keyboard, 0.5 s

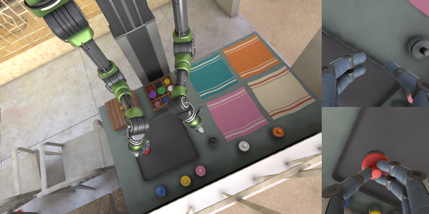R -289 953 174, -1 100 -1, 53 1 85, 3, tips 0 -12 144, 12 11 146, -12 5 145. L -25 972 278, -1 100 0, 78 1 -63, 30, tips 0 24 145, 12 -23 146, -12 -23 146. Base. Camera 1081, -19 90 38, 98 20 0

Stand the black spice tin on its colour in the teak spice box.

R> d18 w100 q4 x3 L> d70 f14 s44 q8
